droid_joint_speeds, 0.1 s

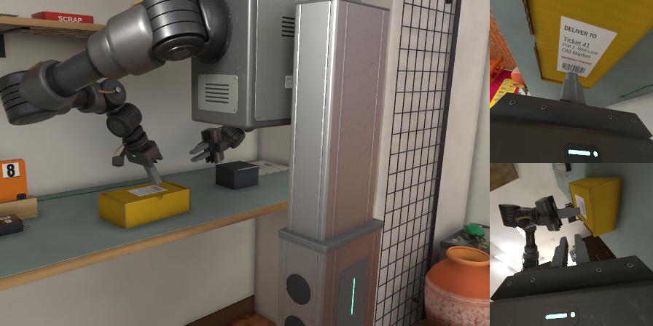R joints 55 41 -80 85 -35 46 -53, 476 -97 149, -21 96 -20, 1 -21 -98, 14. L joints 65 29 -83 106 -62 -15 70, 461 55 96, 2 -47 -88, 100 5 0, 0. Torso joints 807. Base. Camera -597 725 415, 70 -68 -21, -69 -72 2

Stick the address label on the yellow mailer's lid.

[0.00, -0.01, -0.01, -0.03, 0.00, 0.02, -0.01, 0.87, 0.00, -0.01, 0.00, -0.03, 0.00, 0.01, -0.02, 1.00, 0.001, 0.000, 0.000, 0.00]
